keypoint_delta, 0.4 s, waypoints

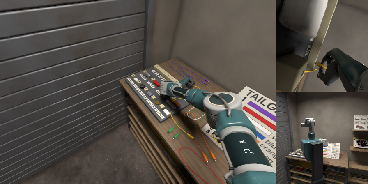R 357 551 516, 90 37 -25, 29 -5 96, 1, tips 18 34 106, 19 56 108, 6 45 62, -10 43 55, -22 42 51. Base. Head 13 47. Camera 1480, 0 74 68, 100 0 0

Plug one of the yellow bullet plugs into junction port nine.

R500506500501499504498499496t501514493i503486491r500499501l500500500 B500500500
